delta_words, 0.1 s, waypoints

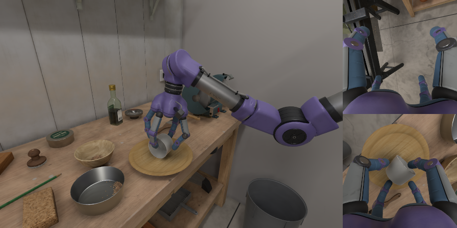R -28 327 546, -19 98 -7, -85 -13 51, 86, tips 0 -52 179, 43 0 179, 0 53 179, -48 0 179. L 56 70 -250, -43 90 -8, 2 10 100, 195, tips 0 110 179, 110 0 179, 0 -110 179, -110 0 179. Camera 402, 0 38 92, 100 -1 0

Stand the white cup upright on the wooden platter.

R left 2 up 4 near 5 tipaway 16 cw 2 tipright 9 close 1t500500500i500500500m500501499r500500500 L right 0 tipaway 0
